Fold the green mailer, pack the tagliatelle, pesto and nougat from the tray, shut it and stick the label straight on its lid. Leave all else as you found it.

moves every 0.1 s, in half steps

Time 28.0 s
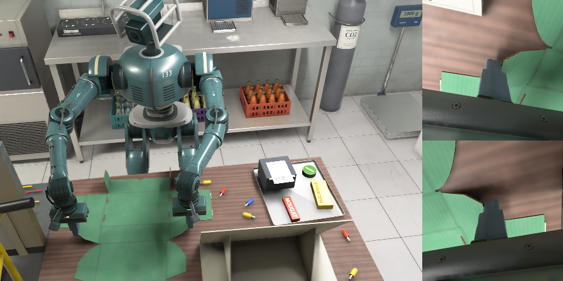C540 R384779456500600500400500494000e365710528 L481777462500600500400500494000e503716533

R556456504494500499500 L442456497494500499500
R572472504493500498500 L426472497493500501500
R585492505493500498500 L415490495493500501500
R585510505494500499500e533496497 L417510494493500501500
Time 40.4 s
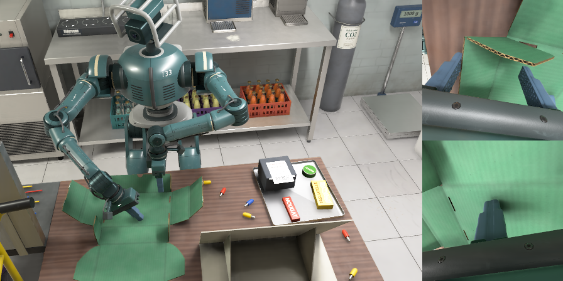C540 R436783476551586501414551495000e360716529 L451774510501600491505491401080e522709537

L503484475498500501460
L504494482500498500460
L503502485503498500460
L503504488504498499460
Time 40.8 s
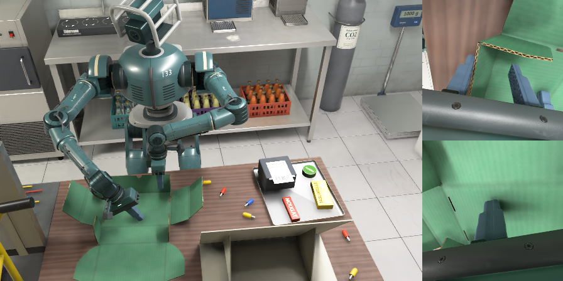C540 R436783476551586501414551495000e360716529 L451771509500600493505493400044e522708537

L503500490507498499460
L502500493507500499460
L502498493508500501500
L502498496508500501500
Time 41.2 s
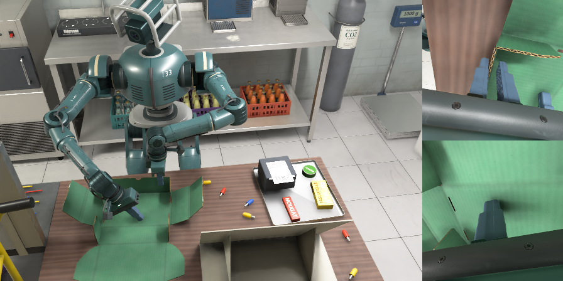C540 R436783476551586501414551495000e360716529 L451771508500600498505498400013e521708536

hold
L502500496
hold
hold
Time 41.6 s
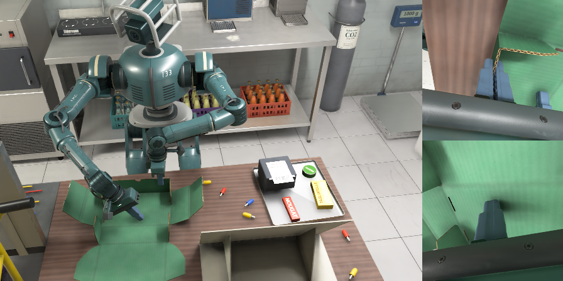C540 R436783476551586501414551495000e360716529 L451771507500600498505498400002e520708536

R489502506 L502500503504498499500
R473478508504498502536 L502500506
R454450516509496508500 L503500513
R447424524513494513500 L500500526
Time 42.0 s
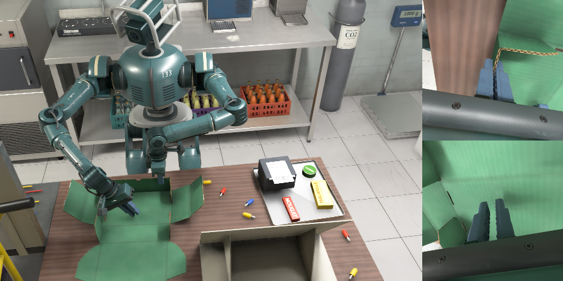C540 R430776478548588506412548495015e356714531 L451770509500600499506499400002e521708536

R446426535519492518500e485444507 L500502538
R449438542524492521500 L499502544e508490504
R451448544527492525500 L497502548
R451454544527492525500 L498502550
